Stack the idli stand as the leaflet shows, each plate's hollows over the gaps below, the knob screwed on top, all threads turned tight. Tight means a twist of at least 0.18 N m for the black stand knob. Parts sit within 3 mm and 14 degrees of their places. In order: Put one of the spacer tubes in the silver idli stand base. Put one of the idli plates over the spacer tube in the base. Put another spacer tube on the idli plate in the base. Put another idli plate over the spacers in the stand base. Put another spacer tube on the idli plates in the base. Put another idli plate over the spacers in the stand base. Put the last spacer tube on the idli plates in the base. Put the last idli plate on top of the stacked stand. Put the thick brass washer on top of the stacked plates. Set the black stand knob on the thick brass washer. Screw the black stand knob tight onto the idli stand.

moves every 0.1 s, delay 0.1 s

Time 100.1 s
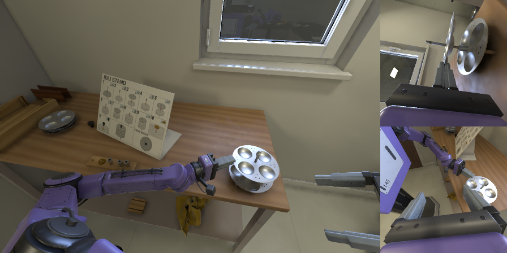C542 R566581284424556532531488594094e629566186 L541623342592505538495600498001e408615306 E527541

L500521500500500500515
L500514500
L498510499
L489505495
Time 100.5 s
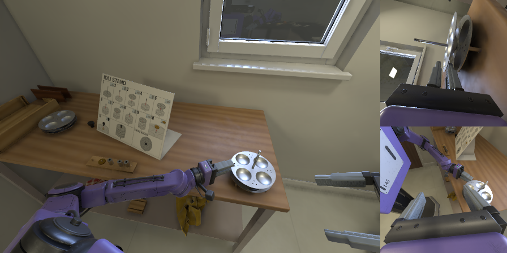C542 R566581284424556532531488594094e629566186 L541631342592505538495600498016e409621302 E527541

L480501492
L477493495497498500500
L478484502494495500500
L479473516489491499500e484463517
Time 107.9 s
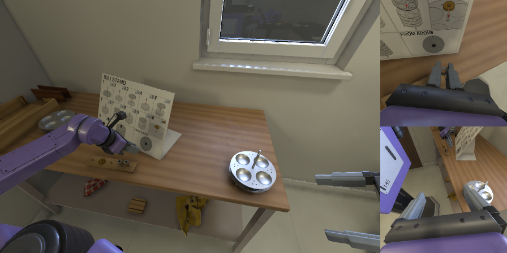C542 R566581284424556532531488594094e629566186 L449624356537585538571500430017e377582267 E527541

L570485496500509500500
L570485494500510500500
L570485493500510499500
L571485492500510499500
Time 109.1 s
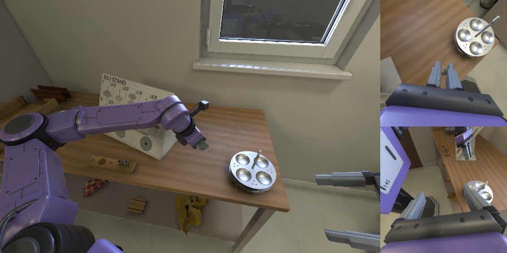C542 R566581284424556532531488594094e629566186 L516610348546585524546500411017e406569318 E527541

L569484485500511499500
L568483484500510499500
L566484484500509499500
L559486486500507499500
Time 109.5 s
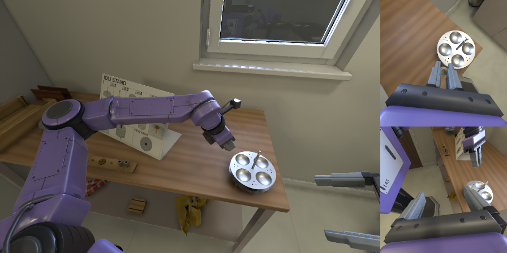C542 R566581284424556532531488594094e629566186 L538605344549585519535500406017e425565328 E527541

L552488488500505499500
L542492491
L534496494501501499509
L522502497
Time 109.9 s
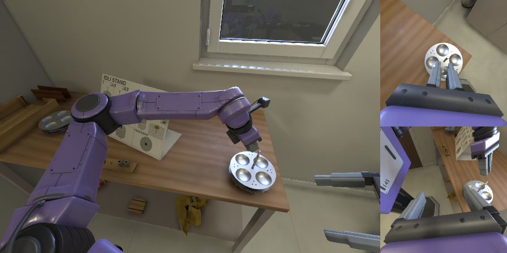C542 R566581284424556532531488594094e628566186 L555602340550585516530500405017e442562331 E527541

L511506499
L504506500500500500500
hold
hold
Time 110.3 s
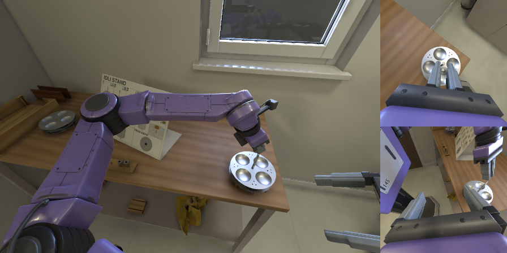C542 R566581284424556532531488594094e629566186 L559603339551585516530500405018e447562331 E527541

hold
hold
L505501501
L510501503
L512502503
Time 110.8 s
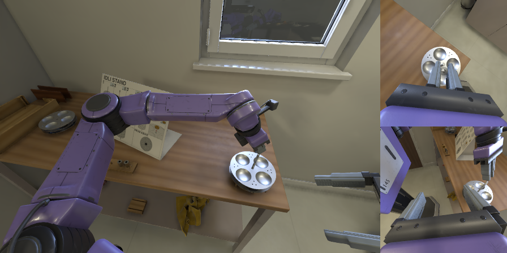C542 R566581284424556532531488594094e629566186 L560603339551585516530500405018e448562331 E527541

L511502503
L508502502
L505503502
L502505501500500501500
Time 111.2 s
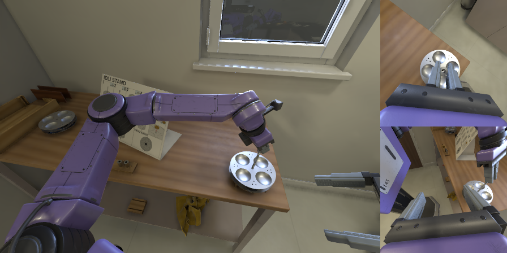C542 R566581284424556532531488594094e628566186 L563604340550585516530500405018e451562331 E527541

L501508500499500502500
L501510500499500503500
L502512500
L501513500500500502500
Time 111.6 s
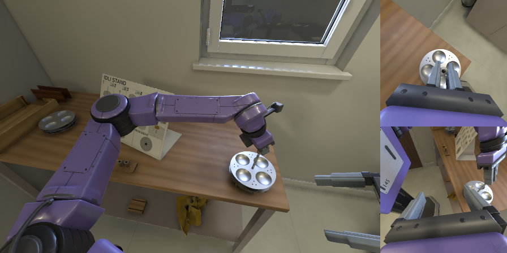C542 R566581284424556532531488594094e629566186 L564607340549586515530500405018e453563331 E527541

L500513500
L500510500
hold
L500502500
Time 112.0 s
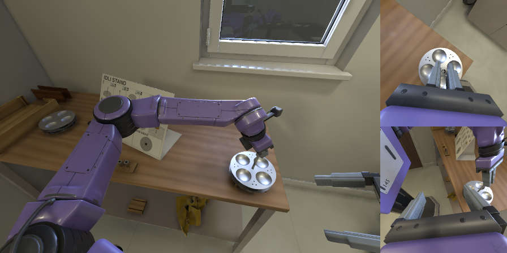C542 R566581284424556532531488594094e629566186 L564611341548587515530501405017e454564331 E527541

hold
hold
L500516500500500498500
L499532500501500496500
L499545500
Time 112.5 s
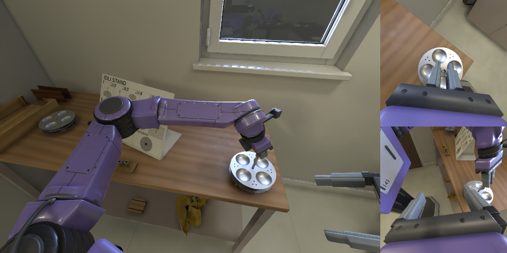C542 R566581284424556532531488594094e629566186 L564613341548586515530500405017e454565332 E527541

L499547500
L500541500
L500531500500500499513
L500519499
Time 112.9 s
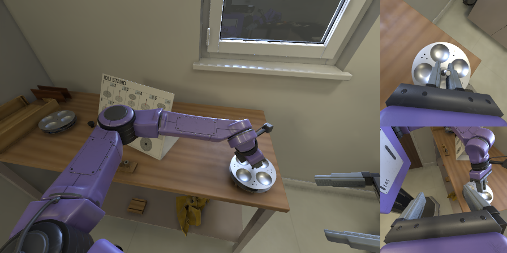C542 R566581284424556532531488594094e629566186 L564627341550585516530500405017e453572332 E527541

L500510500500500500500
hold
L499499500
L492491497499500502500e496496500
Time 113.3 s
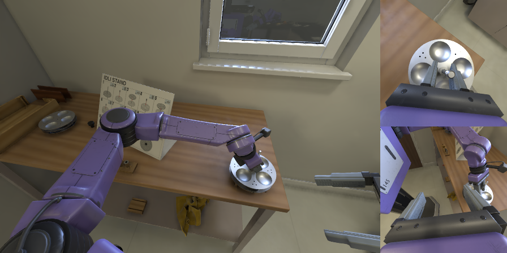C542 R566581284424556532531488594094e629566186 L564631341551585516530500405030e453574332 E527541

L485482495499500504500e490491500
L477476495
L470475496
L458478501
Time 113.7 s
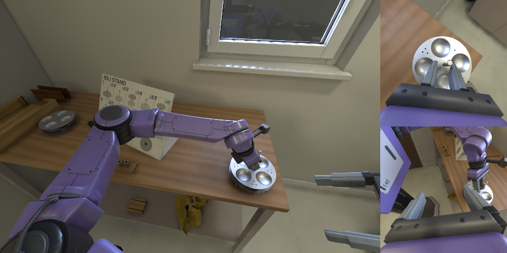C542 R566581284424556532531488594094e628566186 L559625339548586515530500405030e450572332 E527541

L445482506
L434487511501498503500
L428491515503496505500
L425494518506494508500
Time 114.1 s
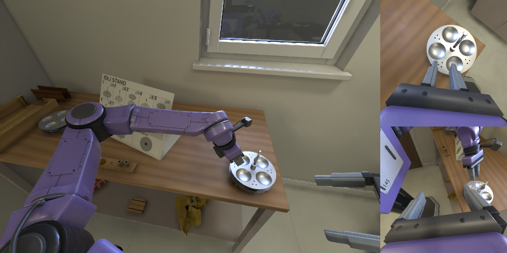C542 R566581284424556532531488594094e629566186 L542620341547587517531502405030e435569331 E527541

L424496520508492511500
L424498522510491513500
L423500523510490513500
L423502524510490513500
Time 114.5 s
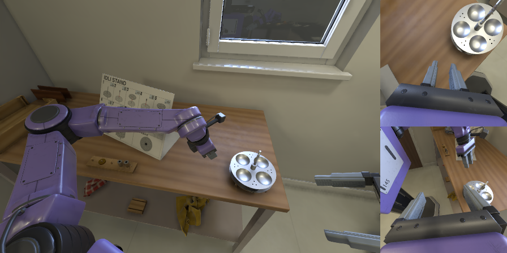C542 R566581284424556532531488594094e629566186 L518618348535589528538514408030e417566324 E527541

L423502525510490514500
L423503526510490514500
L424504526510490514500
L424505526510490514500
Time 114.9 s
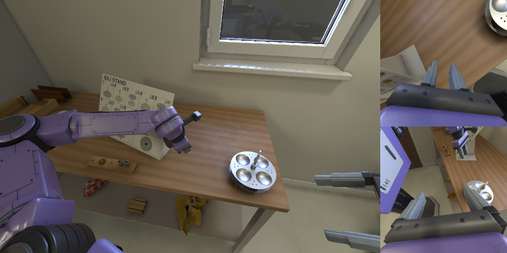C542 R566581284424556532531488594094e629566186 L493619355519589541544529415030e403567315 E527541

L423505527510490514500
L423505527511490514500
L423506527511489514500
L424506527511490514500
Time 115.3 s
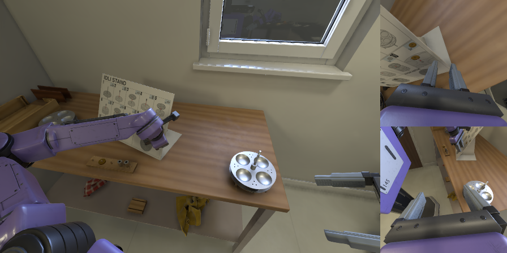C542 R566581284424556532531488594094e629566186 L469620364502585552547545424030e392573305 E527541

L424507527510490514500
L424507527511490514500
L423507527511489514500
L423507527511489515500e487509474
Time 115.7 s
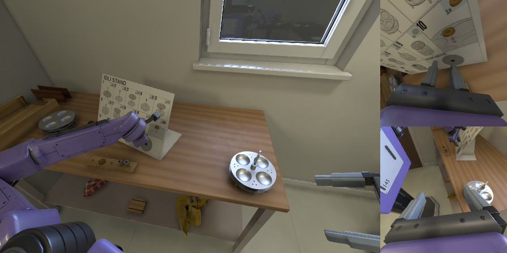C542 R566581284424556532531488594094e629566186 L445622372484578561547560435030e385579294 E527541

L423507526511490515500
L423506526511490515500
L423505526511490515500
L423505525511490515500
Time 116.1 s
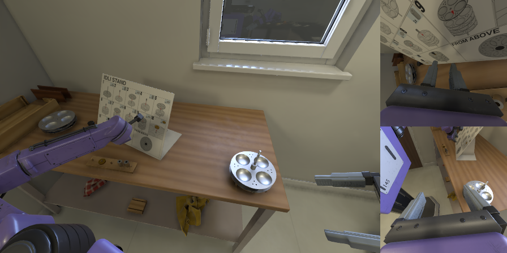C542 R566581284424556532531488594094e629566186 L421624381466567566543574448030e381582286 E527541

L424506524511490515500
L423506524512490515500
L424505523512491515500
L423505522512491515500
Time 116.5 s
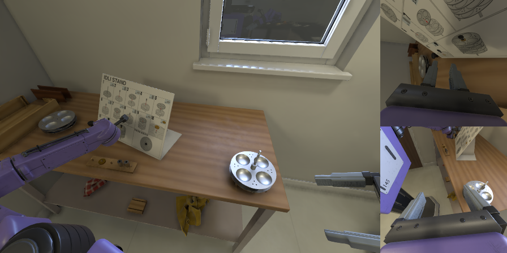C542 R566581284424556532531488594094e629566186 L397626388449552569536585462030e380584282 E527541

L424504522511491515500
L424504521511491514500
L425503520511491514500
L425503518511491514500
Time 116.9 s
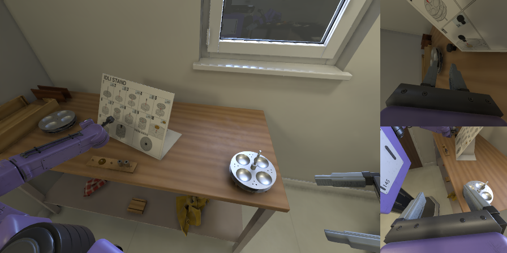C542 R566581284424556532531488594094e629566186 L373628395435534568525594477030e380584283 E527541

L428502517511491514500
L435502514510492512500
L444502512509493511500
L455503509507494509500
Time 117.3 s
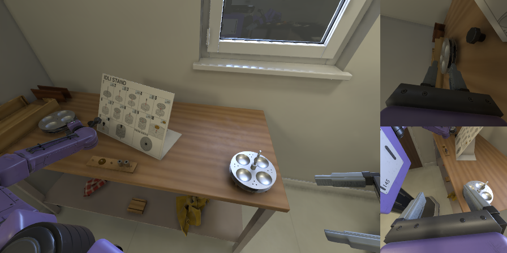C542 R566581284424556532531488594094e629566186 L351629400425517564513599489030e383582289 E527541

L465503506505496507500
L478502504503497505500
hold
hold
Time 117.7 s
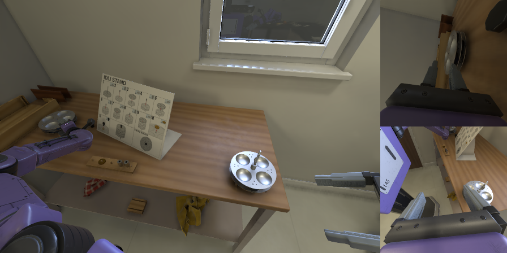C542 R566581284424556532531488594094e629566186 L340630402421508561506600495030e387581297 E527541

hold
hold
L496506503
L492511505
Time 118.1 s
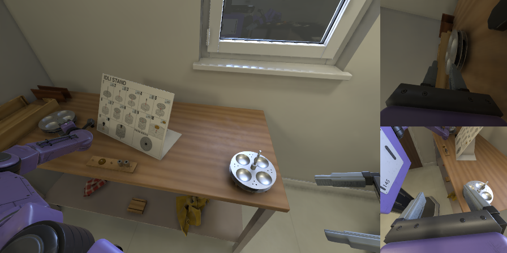C542 R566581284424556532531488594094e629566186 L339630402421507560506600496030e387581298 E527541

L489512508
L489509508
L492505506
hold
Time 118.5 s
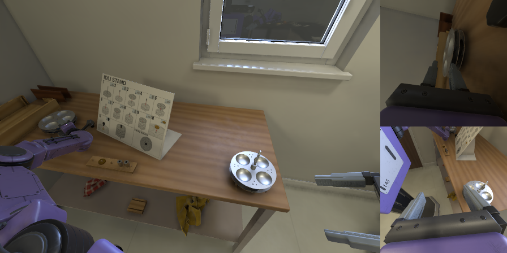C542 R566581284424556532531488594094e629566186 L336633404421507560505600496030e391581303 E527541

hold
hold
hold
L498500502
L497500503
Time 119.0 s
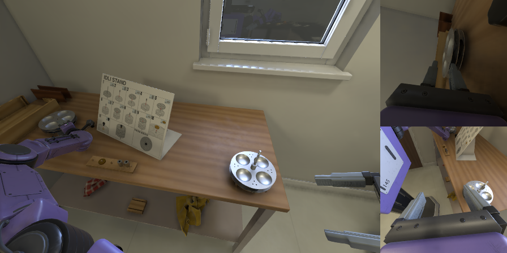C542 R566581284424556532531488594094e629566186 L335634405421507560505600496030e392581305 E527541

L496501504
L495501505
L492501506
L491500507
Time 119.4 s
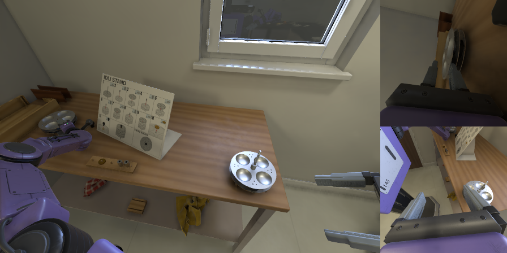C542 R566581284424556532531488594094e629566186 L334634406421507560505600496030e393581306 E527541

L493500506
L496500503
hold
L499500500500500500486
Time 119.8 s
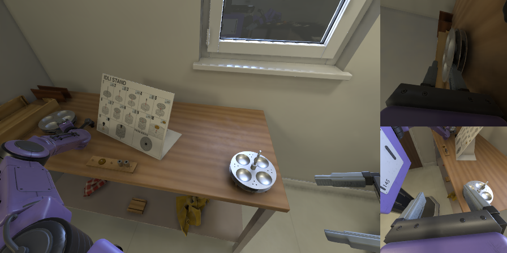C542 R566581284424556532531488594094e629566186 L332634408421507560505600496030e395582309 E527541

hold
L499499501
hold
L500499500500500500483
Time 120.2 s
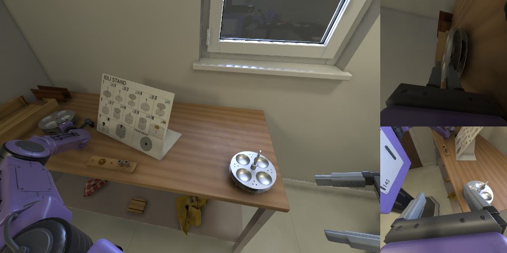C542 R566581284424556532531488594094e629566186 L331634408421507560505600496017e396582309 E527541

L500499500
hold
L499499500
hold
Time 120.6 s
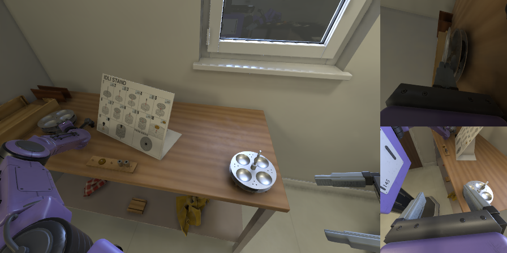C542 R566581284424556532531488594094e629566186 L331634408421507560506600495001e396582309 E527541

L500500500
hold
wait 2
L500487500
L500473500
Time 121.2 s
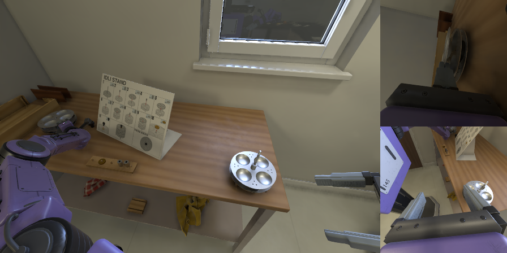C542 R566581284424556532531488594094e629566186 L331634408421507560506600495001e396582309 E527541

L501456499
L504444497
L510436495
L516432494
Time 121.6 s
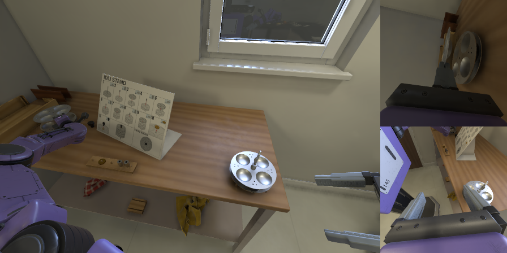C542 R566581284424556532531488594094e629566186 L332623408420508560506600495001e390580302 E527541

L524432492
L531433490
L540438489
L548444489e494501486
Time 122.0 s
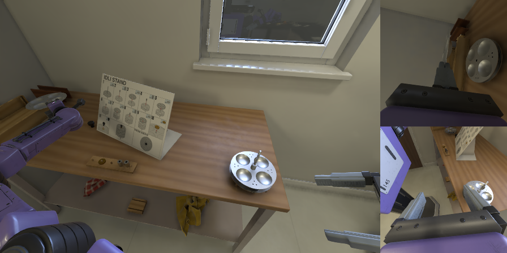C542 R566581284424556532531488594094e629566186 L338603406421508560506600495001e383583290 E527541

L555452490
L560458490
L564464491
L567469492501500500500
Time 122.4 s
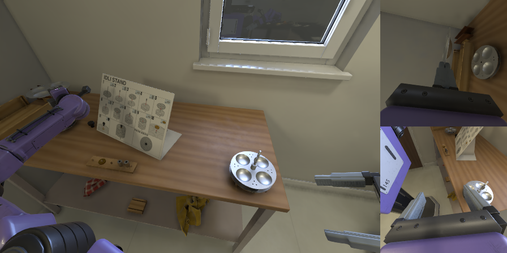C542 R566581284424556532531488594094e629566186 L354586403421508560506600495001e382583287 E527541

L570473494501502500500
L572477496501506500500
L574480497500511500500
L575483498500515500500
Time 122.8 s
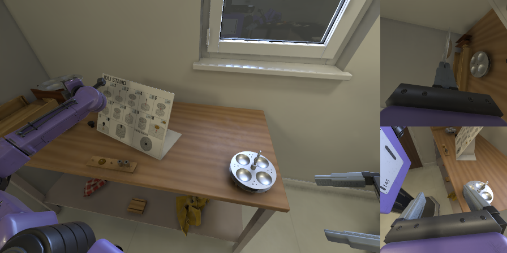C542 R566581284424556532531488594094e629566186 L376577400422507562506600496001e383581291 E527541

L577485498500518501500
L578486498501519501500
L578487497501519501500
L578489497501519500500
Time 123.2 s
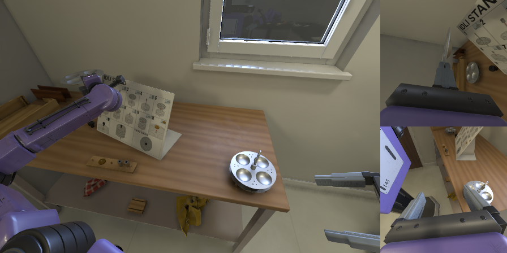C542 R566581284424556532531488594094e629566186 L400571400434507575505600495001e384579293 E527541

L578491496500519500500
L578492495500520500500
L578494493500520500500
L577495492501520500500
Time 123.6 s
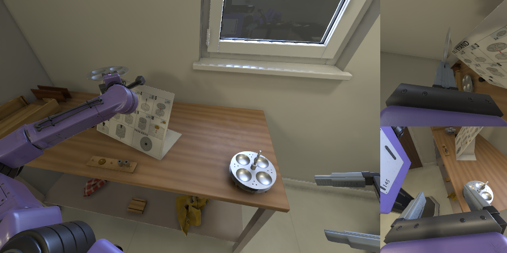C542 R566581284424556532531488594094e629566186 L424568399451507587504600494001e387576298 E527541

L577496490501519500500
L577497488500519500500
L577499486500520500500
L577501484500520500500
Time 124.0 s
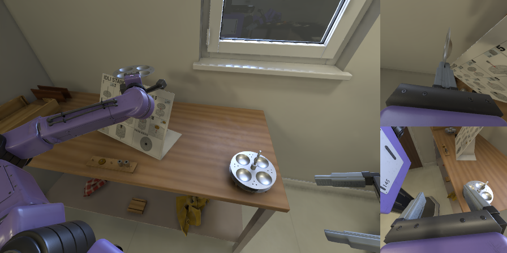C542 R566581284424556532531488594094e629566186 L449566396471506595503600494001e392571304 E527541

L576503481501520500500e520490520
L575505478501520500500e521492520
L574507475501520500500
L573509473501520500500
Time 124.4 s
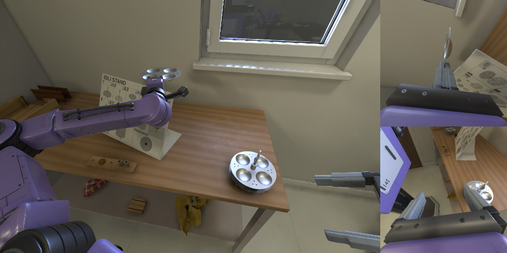C542 R566581284424556532531488594094e629566186 L474567391492506600501600494001e398567311 E527541

L571511469500520500500
L569513467500520500500
L567516463500520500500
L565518460501520500500e526497517
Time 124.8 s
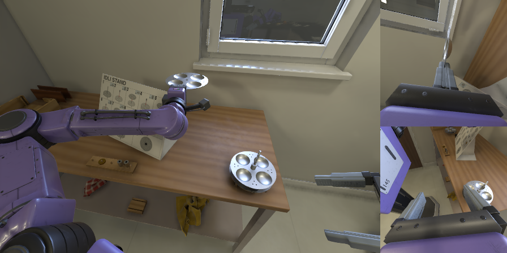C542 R566581284424556532531488594094e629566186 L497570382514506599500600494001e406564317 E527541

L561520457501520500500e526500516
L559523454501520500500e527503516
L555525452500520500500e528504515
L552527449500520500500e529504514
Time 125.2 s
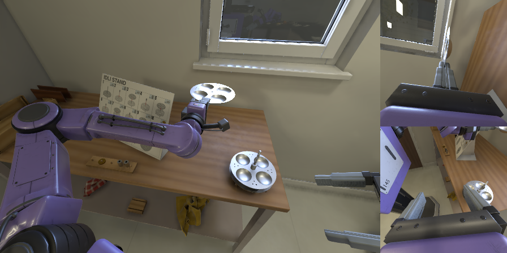C542 R566581284424556532531488594094e629566186 L517577369535506593498600495001e415563323 E527541

L548529447500520500500e528507513
L545531445500520500500e530509512
L540532444501520500500e528512511
L535532445501519500500e527514510
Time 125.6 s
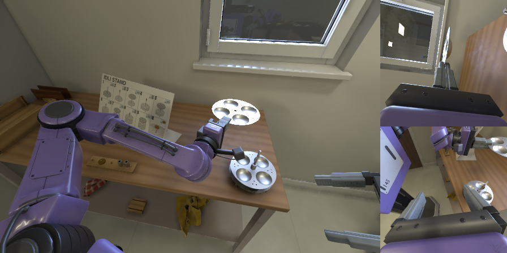C542 R566581284424556532531488594094e629566186 L534586352555506583497600495001e424565327 E527541

L529531450500517500500
L523528456500514500500
L516525465500512500500
L512521472500510500500
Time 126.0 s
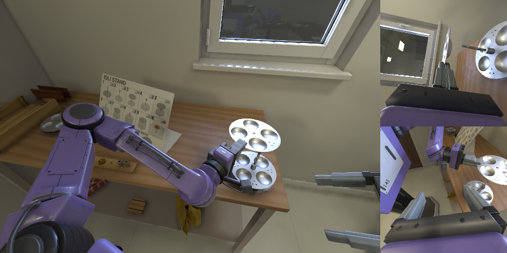C542 R566581284424556532531488594094e629566186 L544596336570505571496600496001e432569330 E527541

L507518482
L503514490
hold
hold
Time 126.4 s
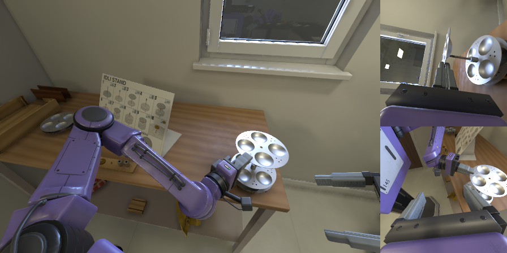C542 R566581284424556532531488594094e629566186 L547602329576505565496600496001e436572331 E527541

L500501500
hold
hold
L502502502
L503504503
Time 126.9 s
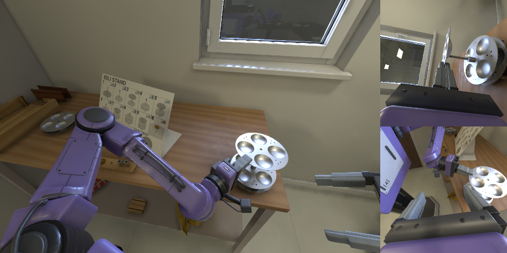C542 R566581284424556532531488594094e629566186 L547603329576506565496600496001e436573331 E527541

L503506503501500499500
L501507502
L500509501
L500510500
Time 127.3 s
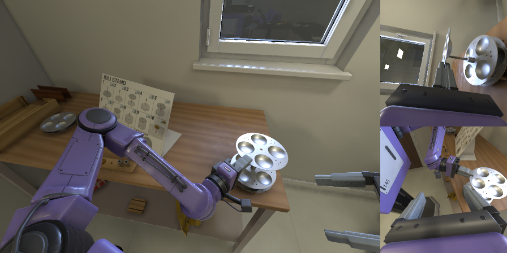C542 R566581284424556532531488594094e629566186 L548605330576505565496600497001e437574332 E527541

L501512501
L501513501
L501511501
L500508500
